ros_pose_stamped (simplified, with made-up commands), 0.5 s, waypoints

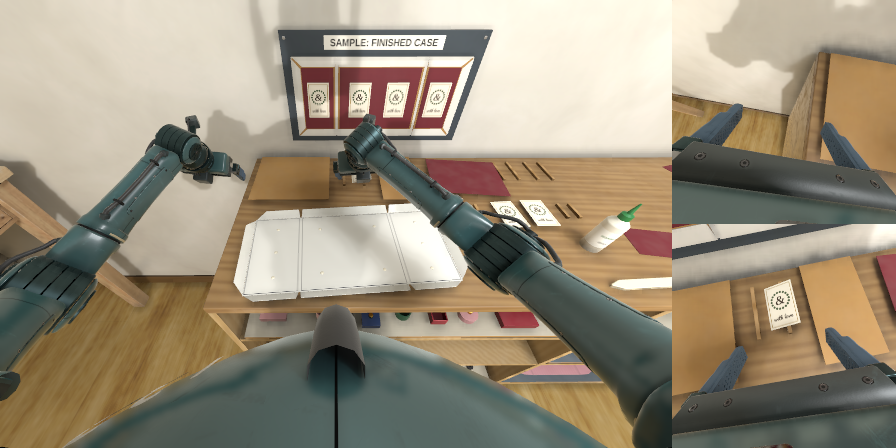R 668 -69 73, 62 -8 -78, -1 -100 10, 110. L 671 320 67, 61 8 -79, 0 -99 -10, 110. Base. Head 0 48. Camera 108 0 487, 67 0 -74, 0 -100 0
right_pose: {position: {x: 0.6681, y: -0.0691, z: 0.0727}, orientation: {x: 0.944, y: 0.013, z: 0.325, w: 0.047}}
right_gripper: {position: 0.1100}
left_pose: {position: {x: 0.6705, y: 0.3201, z: 0.0673}, orientation: {x: -0.946, y: 0.015, z: -0.321, w: 0.050}}
left_gripper: {position: 0.1100}
base: {forward: 0.0000, left: 0.0000, turn_left: 0.000}
head: {pan: 0.001, tilt: 0.837}

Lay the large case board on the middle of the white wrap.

right_pose: {position: {x: 0.6815, y: -0.0534, z: 0.0661}, orientation: {x: 0.943, y: 0.012, z: 0.330, w: 0.046}}
left_pose: {position: {x: 0.6781, y: 0.3187, z: 0.0615}, orientation: {x: -0.945, y: 0.016, z: -0.322, w: 0.054}}
base: {forward: 0.0000, left: -0.0002, turn_left: 0.000}
head: {pan: -0.001, tilt: 0.837}
